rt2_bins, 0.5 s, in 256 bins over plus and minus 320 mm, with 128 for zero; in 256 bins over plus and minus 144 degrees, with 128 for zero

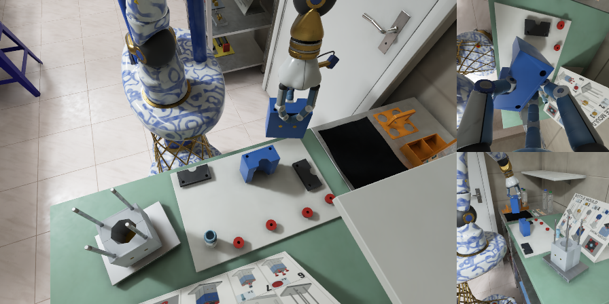R 383 260 1077, 29 -6 -96, 89 -36 29, 11, tips 0 -27 146, 5 5 147, -5 5 146. Base. Camera 671 -16 1535, -46 19 -87, 33 94 3

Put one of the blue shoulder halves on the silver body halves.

0 134 75 154 132 127 92 199 128 128 128 128 128 128 128 128 128 128 128 128
